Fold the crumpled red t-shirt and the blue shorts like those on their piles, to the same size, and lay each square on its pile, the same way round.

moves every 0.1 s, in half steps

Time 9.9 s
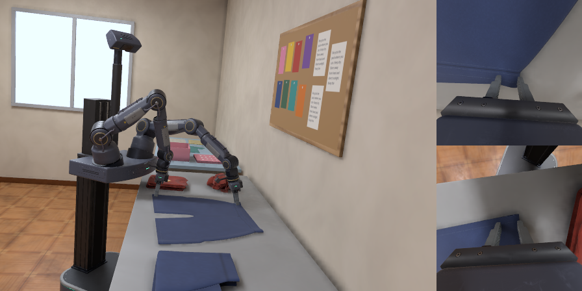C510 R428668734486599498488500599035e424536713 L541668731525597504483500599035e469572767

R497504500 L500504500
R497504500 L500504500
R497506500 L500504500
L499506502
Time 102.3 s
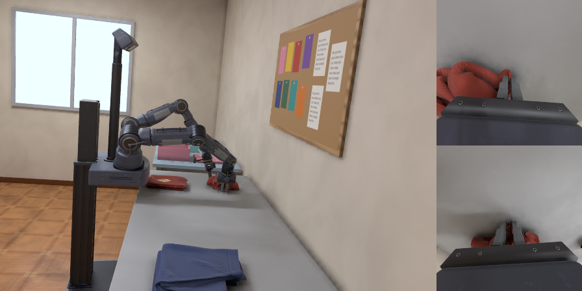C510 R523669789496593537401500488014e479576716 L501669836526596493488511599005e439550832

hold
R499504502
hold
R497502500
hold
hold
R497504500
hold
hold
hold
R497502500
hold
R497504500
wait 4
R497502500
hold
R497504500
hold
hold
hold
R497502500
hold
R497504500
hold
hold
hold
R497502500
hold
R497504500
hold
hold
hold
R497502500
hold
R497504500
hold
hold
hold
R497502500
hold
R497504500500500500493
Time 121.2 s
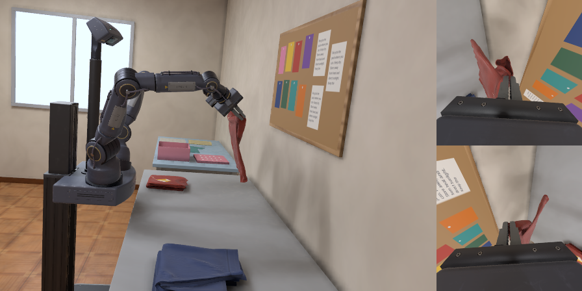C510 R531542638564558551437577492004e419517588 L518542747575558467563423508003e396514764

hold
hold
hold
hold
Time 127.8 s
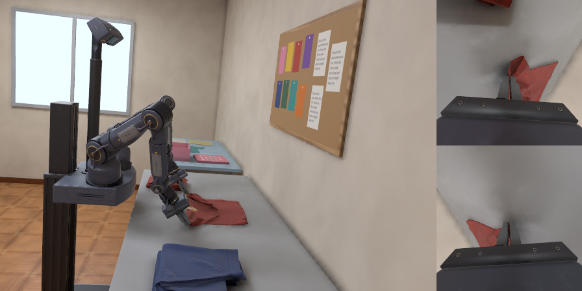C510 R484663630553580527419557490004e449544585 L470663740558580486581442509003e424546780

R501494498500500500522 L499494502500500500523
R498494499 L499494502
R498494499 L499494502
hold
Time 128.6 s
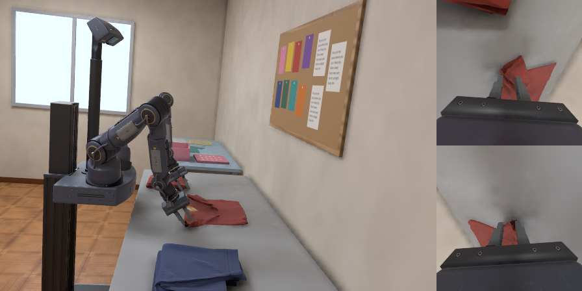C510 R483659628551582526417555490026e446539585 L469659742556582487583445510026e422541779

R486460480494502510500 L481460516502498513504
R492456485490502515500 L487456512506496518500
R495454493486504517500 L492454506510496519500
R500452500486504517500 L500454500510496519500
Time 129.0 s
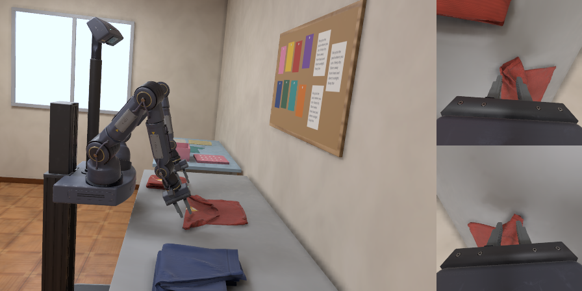C510 R481650625543589518411545488030e438526594 L467650744546589492589455510030e417527767

R502456504484504515500 L503456497510496519500
R506458508484504515500 L508458494511496518500
R508460512485504514500 L509460489511496518500
R510460516485504514500 L515460486511496518500
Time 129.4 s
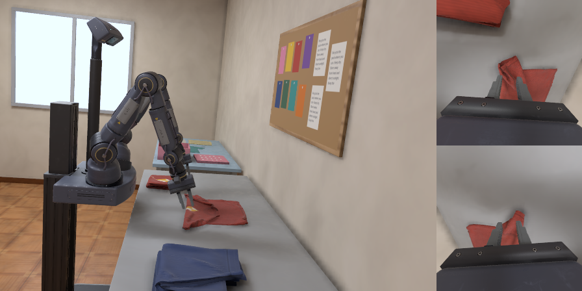C510 R483642627533594508407534487030e433515615 L469642743534594500594466510030e418515743

R513458522484504515500 L521456481513496519500
R521454531483506517500 L528454477514496520500
R525454538483506517500 L533454471514496520500
R527456545481504516500e483512605 L536456465514496520500
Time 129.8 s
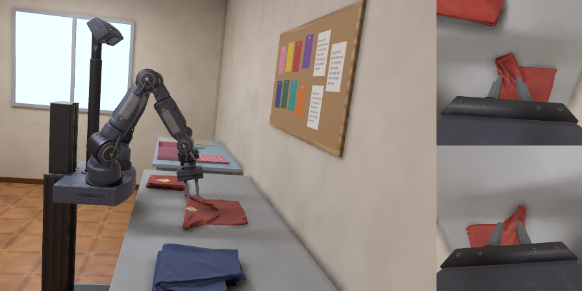C510 R487632634521598495403520487030e427513638 L475632738520598510597479510030e418514716

R529460549481504516500e491520593 L540458460513496519500
R526466549485504514500e498524572 L538466462511496518500
R524474542490502512500 L533474465508496515500
R518482531492502509500 L525482471505498510500
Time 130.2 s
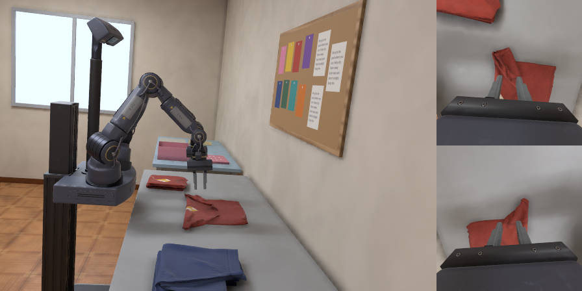C510 R493626643512598485401510488030e426517654 L483626730508598518599490512030e420519700

R508490518 L512490486
hold
L497498500500500500500
hold
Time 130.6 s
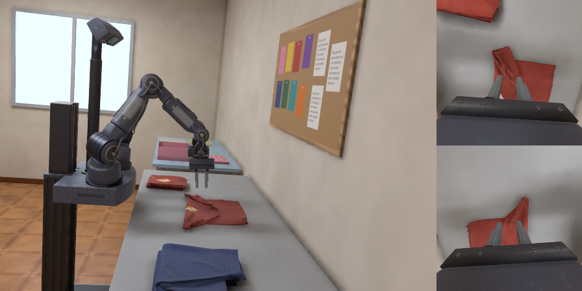C510 R494625645510598484401508488030e427518656 L484625729506598518599491512030e421520698

hold
hold
R502510504503504500500 L503510497497496500500
R505522510503510500500 L509522492497492500500
R511532515504514501500 L515534489494488500500
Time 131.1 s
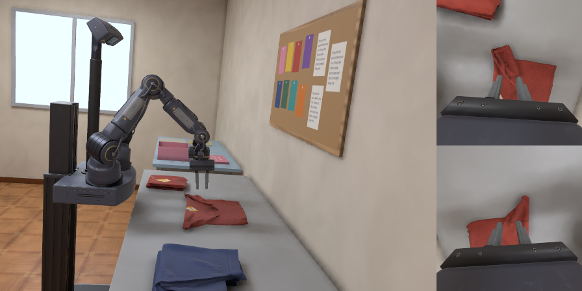C510 R495627645510598485401509492030e429520656 L485627728506598517599492515030e423522698

R511540520507518501500 L520540486492486501500
R513548525509522502500 L524546484492484501500
R516552527509524502500 L524552481492482501500
R518554529510526501500 L525556480490480502500
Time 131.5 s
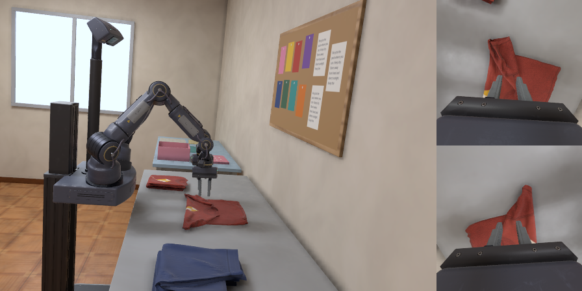C510 R498637650506599489400507507030e436526659 L490637725503599512596494526030e431528698

R516554527510526501500e538546520 L525556480489480501497
R518554529510526501500 L525554480490480499497
R517552526509524502500 L524552481492482501497
R516548524509522502500 L524548484492484501500e536548502
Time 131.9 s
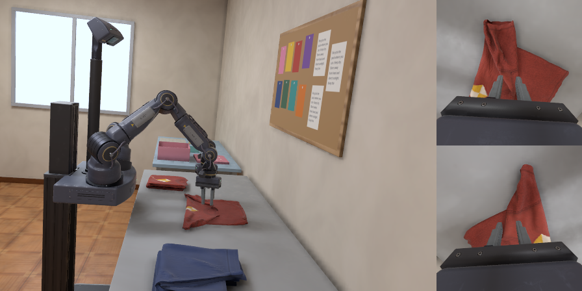C510 R502649656503600494404505526030e444536663 L496649721501600505591497540027e440538699

R513544522507520501500 L522544484492484501500
R511534518506518500500 L516534488493486499500
R508526515506514500500 L511526491494490500500
R503514508 L505512494
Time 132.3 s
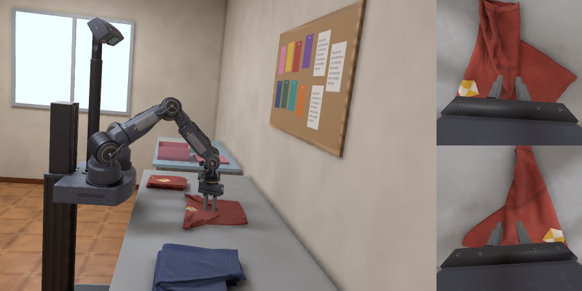C510 R505657660502600498408502539030e448542664 L500657718500600500587500549027e445545700

hold
hold
hold
hold
hold
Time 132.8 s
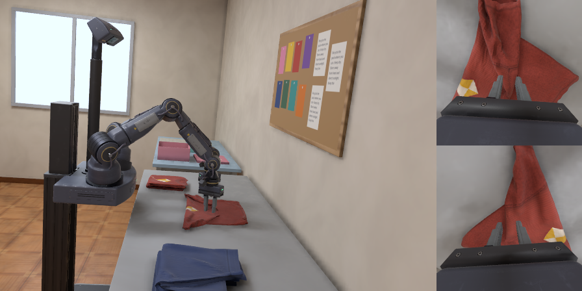C510 R505658661502600499408502539030e449543664 L500658718500600500587500550027e445546700

R498508499 L498508499
R498520499 L498518499
R499526502 L498524496
R499524502 L498522496
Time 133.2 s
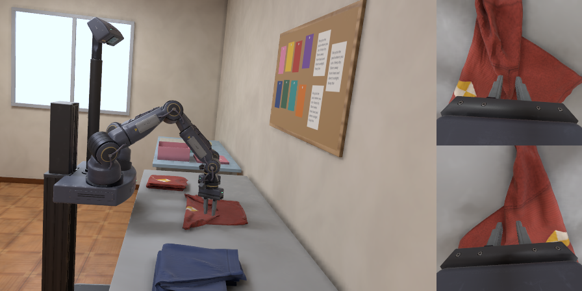C510 R505662661502600499408502539030e450545664 L500662717500600500587500549027e446548700

R500524500 L498522496
R500524500 L497522497
R499524502 L497522497
R497524500 L497520497
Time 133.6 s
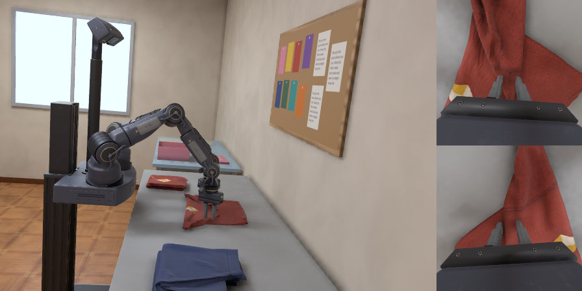C510 R506667661502600499408502539030e452549664 L500667716500600500587500550027e448551700

L497512497
R500502500
hold
hold
R494500500500500500494 L498500499500500500495
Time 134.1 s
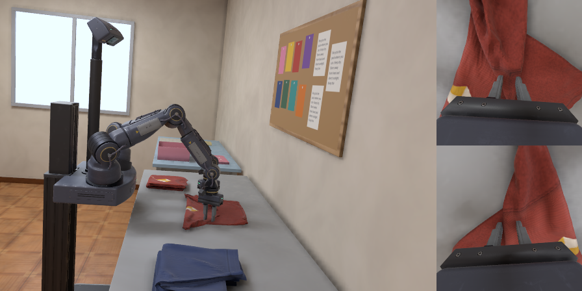C510 R506669661502600499408502539030e453550664 L500668716500600500587500549027e448552700

R493498502500500500488 L498500499500500500490
R492498503
R492498503500500500490 L499498502500500500490
R490500502 L499498502500500500490
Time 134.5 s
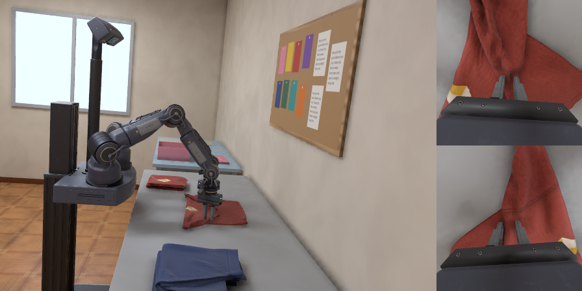C510 R504669661502600499408502539019e453550664 L500668716500600500587500549017e448552700

R492498501500500500491 L499498502500500497491
R492498503500500500491 L498498499500500497492
R492498503501500498490 L498498499500500500500
R493500502501500498490 L498498499500500500495
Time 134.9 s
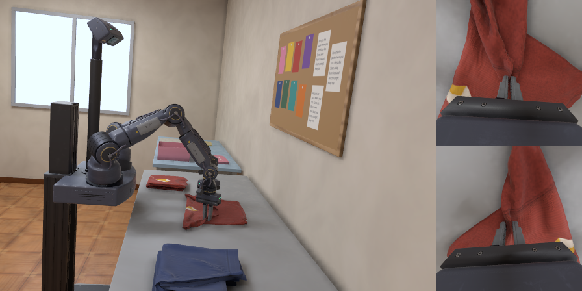C510 R503669662502600499408502539009e452549665 L500668716500600500587500549005e448552700

R497498500500500500495
hold
hold
R498500499
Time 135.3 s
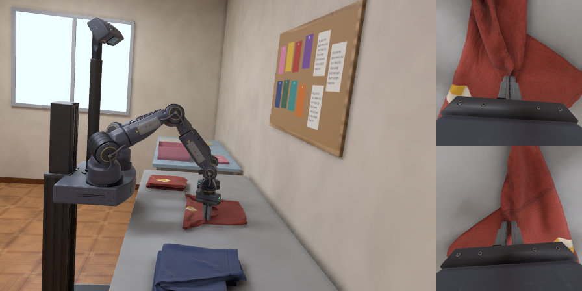C510 R503669662502600499408502539009e452549665 L500668716501600500587500550002e448552700

hold
hold
hold
hold
R493488499500496500490e492494506 L492490501500502500500
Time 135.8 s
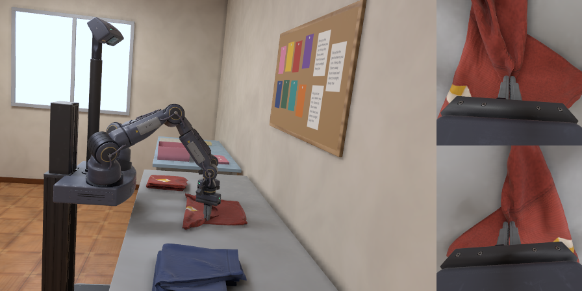C510 R503669662502600499408502539003e452549665 L500668716500600500587500549002e448552700

R486476498500492500500 L483478501500506500500
R479462497500486500500 L475466502500512500500e483470496
R473454495499482502500 L469458502500514500500
R467448495500480503500 L465450501502516501500
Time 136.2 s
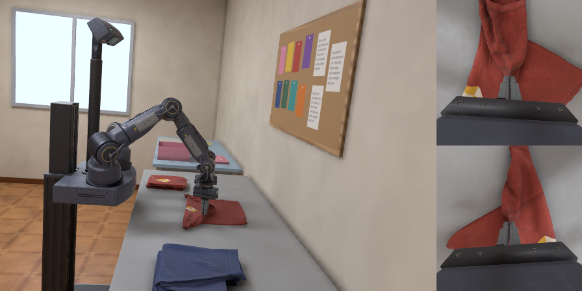C510 R498661661501600499404502529003e448542664 L495660716501600500591500542002e445545700

R464446495500478503500 L460448500500518500500
R463444494502476501500 L457448500498518499500
R458446493503476497500 L455448500498518496500
R453448493505476494500 L450448499498518493500
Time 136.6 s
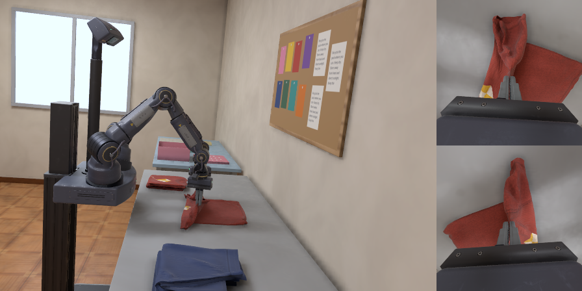C510 R490649660502600501401502513003e441531659 L486649717503600499595498530002e437533702

R448450492506476490500 L446450498496518489500
R447450491508476488500 L447450497496520486500
R451452492508476488500 L452450498496520486500e441444528
R466450494506476487500 L466450497496516486500
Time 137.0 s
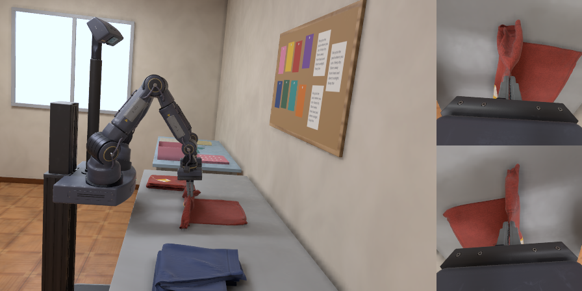C510 R480639659510599508401510495003e431518649 L476639716512599495598489517002e424520708

R480448496506480487500e453462459 L480448499496514486500
R494444498506488487500e456468465 L493444502496510486500
R504442498506494487500e457472468 L502442504496504486500
R508440499506498487500 L507440504496502486500
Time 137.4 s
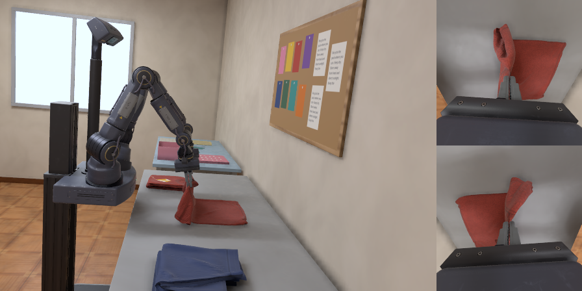C510 R480627658519597513403521488003e421510641 L475627717522597491597479512002e413511715

R513438501506500487500 L510440504497502485500
R520436501507500485500 L517436502497502485500
R527434502507498485500 L523434504497500485500
R531438503506498487500 L529436504497500485500
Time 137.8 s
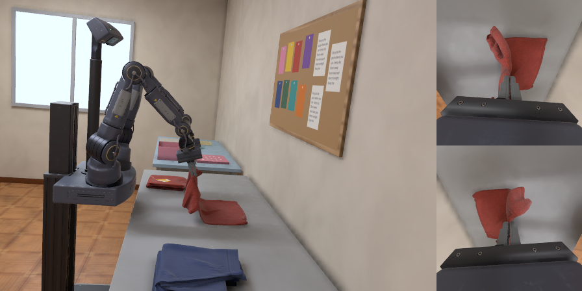C510 R484614658528594518406531488003e413506634 L479614717532594489594469511002e403507719

R533444505505498488500 L530444505498502487500e477490509
R531452503505500488500 L529452504498502490500
R527464502504500493500 L524464503498500490500
R514478502 L514480502
